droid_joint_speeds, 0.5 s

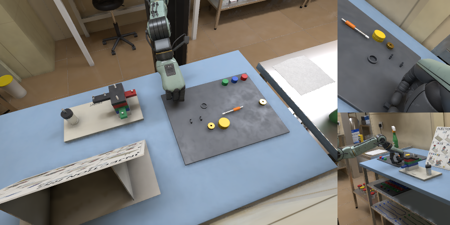R joints -15 -7 110 9 -67 -13, 500 163 14, 0 1 -100, 88 47 1, 0, tips 22 42 129, 25 66 131, 8 52 83, -13 49 74. Torso joints 751. Base. Camera 936 246 600, -51 -14 -85, -20 98 -4

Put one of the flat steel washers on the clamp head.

[0.00, 0.00, 0.03, 0.00, -0.04, 0.01, 1.00, 0.000, 0.000, 0.000, 0.000, 0.000, 0.000, 0.000, 0.002, -0.009, 0.000, 0.003, -0.006, 0.000, 0.000, 0.000, 0.000]
